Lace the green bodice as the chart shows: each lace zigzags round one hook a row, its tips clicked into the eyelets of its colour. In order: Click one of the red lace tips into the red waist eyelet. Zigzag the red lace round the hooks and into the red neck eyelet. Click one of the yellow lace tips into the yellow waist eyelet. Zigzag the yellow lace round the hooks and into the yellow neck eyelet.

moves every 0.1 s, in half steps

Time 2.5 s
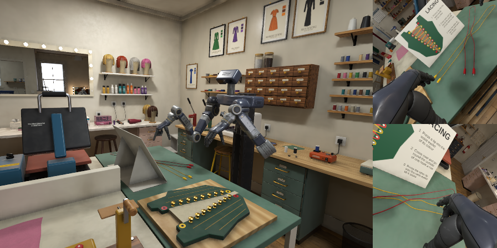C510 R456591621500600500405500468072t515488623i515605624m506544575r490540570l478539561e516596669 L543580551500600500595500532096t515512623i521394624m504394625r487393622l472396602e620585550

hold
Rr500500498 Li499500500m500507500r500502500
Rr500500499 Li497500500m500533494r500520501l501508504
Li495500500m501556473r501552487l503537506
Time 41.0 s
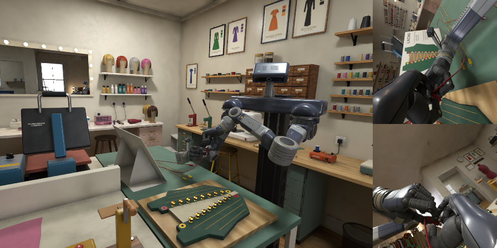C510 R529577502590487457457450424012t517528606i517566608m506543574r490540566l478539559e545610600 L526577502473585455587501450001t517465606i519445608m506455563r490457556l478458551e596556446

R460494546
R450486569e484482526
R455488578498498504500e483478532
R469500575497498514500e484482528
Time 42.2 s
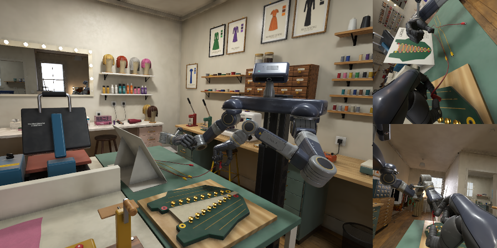C510 R515580530579551467517429431012t517528606i517566608m506543574r490540566l478539559e524592609 L541590484482596478582502443001t517465606i519445608m506455563r490457556l478458551e628573435

R503514534485474558500e472470503 L552546431525510486500
R505514534485472558500e473460514 L554546429525510486500
R505514536487468553500e470440529 L547544440521508488500
R505516538487464551500e471426535 L536540455517506490500
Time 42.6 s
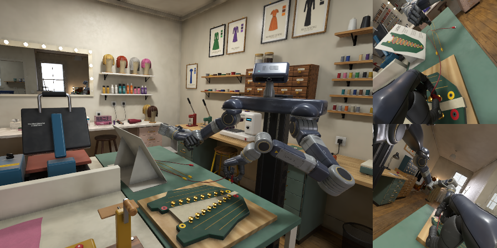C510 R514585539554581475564442449012t517528606i517566608m506543574r490540566l478539559e519583613 L554601469492600499578506437001t517465606i519445608m506455563r490457556l478458551e645582437

R503518538486460549500e475422534 L524538474509504493500
R503518538486458549500e479418534 L511538489
R503518538488454545500e483418530 L504528498500500498500
R503520538490452541500e486416523 L502510500
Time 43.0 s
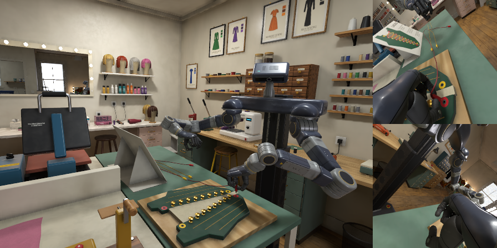C510 R514590547528594479593468480012t517528606i517566608m506543574r490540566l478539559e515565621 L557609465495600504577507436001t517465606i519445608m506455563r490457556l478458551e649586440

R503520538491448537500e490414519
R504520540493446535500e493410515
R504522540495444533500e497412510
R502522540497442528500e498414502
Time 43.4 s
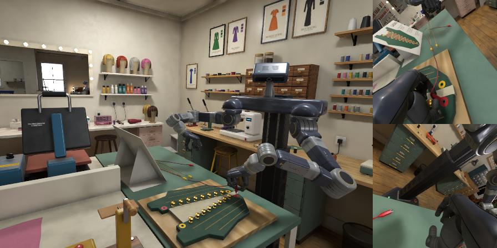C510 R513595556510598482598494521012t517528606i517566608m506543574r490540566l478539559e513546624 L557609465495600504577506436001t517465606i519445608m506455563r490457556l478458551e649586440

R499522538500440524500e495412488
R500522540504440520500e497432488
R500522540506438518500e497464490 L502500500
R500522540509438513500e493478485
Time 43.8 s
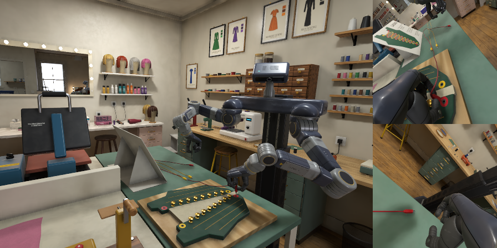C510 R512601565501599486577508563012t517528606i517566608m506543574r490540566l478539559e513532623 L557609465495600504577506436001t517465606i519445608m506455563r490457556l478458551e649586440

R499520538513442509500e490464477
R499520534514448505500e487466471
R501516530514456503500e488484477
R500514524512462503500e488496481
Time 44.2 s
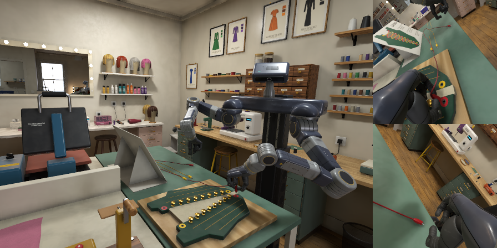C510 R512605573501600496546503589012t517528606i517566608m506543574r490540566l478539559e511526618 L557609465495600504577506436001t517465606i519445608m506455563r490457556l478458551e649586440

R502510518508474501500
hold
hold
R502502500 L502500502
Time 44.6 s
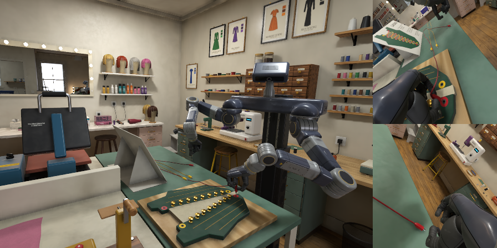C510 R512607575501600500535500594012t517528606i517566608m506543574r490540566l478539559e510526617 L557609465495600504577506436001t517465606i519445608m506455563r490457556l478458551e649586440

R502520500500500502500 L502508502
R502542500 L502516502500500502500
R500558500 L502518502
R500564500 L502516502
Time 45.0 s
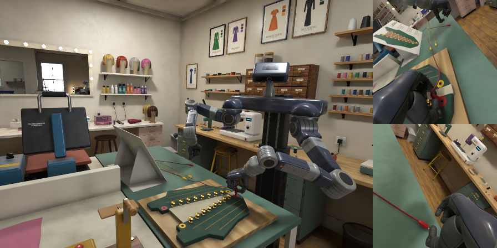C510 R512615575500600500535500594012t517528606i517566608m506543574r490540566l478539559e508532616 L557612465494600504577507436001t517465606i519445608m506455563r490457556l478458551e650588442

R500554500500502502500e486528483 L502516500
R502540500e491522489 L502516502
R502530500e493518491 L504520502
R502524500e496516496 L504524502
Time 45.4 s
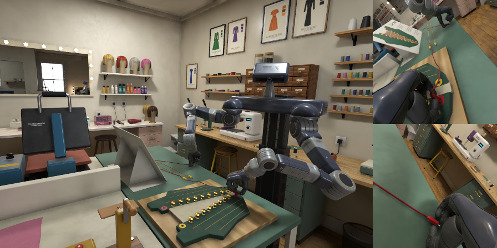C510 R512625575499600500536500593012t517528606i517566608m506543574r490540566l478539559e506538614 L557614465494600504577507437001t517465606i519444608m506455563r490457556l478458551e651589442

R500512500 L504528504
L504524504
L504524504
hold
